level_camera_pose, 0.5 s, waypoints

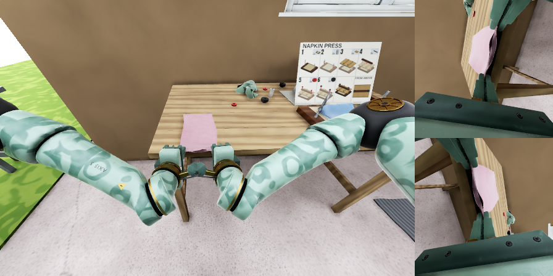R 24 340 326, -18 35 92, -2 -94 35, 2. L -85 341 320, 8 35 93, 2 94 -35, 2. Base. Head -3 41. Camera 362, 0 66 75, 100 0 0
R506585331482535592498406535002 L479585330508535593502594465002 B500500500 E500500

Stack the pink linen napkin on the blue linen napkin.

R506537331483579559496440580000 L479538329511579561504561421000
